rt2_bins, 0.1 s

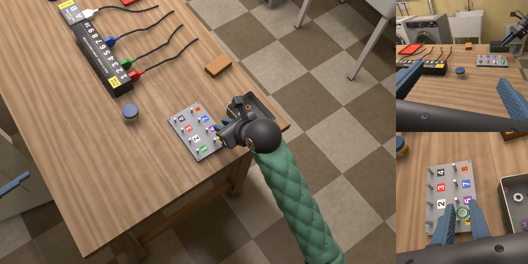R 924 166 107, 39 55 -74, 82 -58 0, 21. L 625 605 279, 86 -47 -20, -51 -80 -31, 110. Camera 438 99 1040, 43 12 -90, 27 -96 0

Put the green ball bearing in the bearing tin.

0 135 123 127 128 127 131 255 128 128 128 128 128 128 0
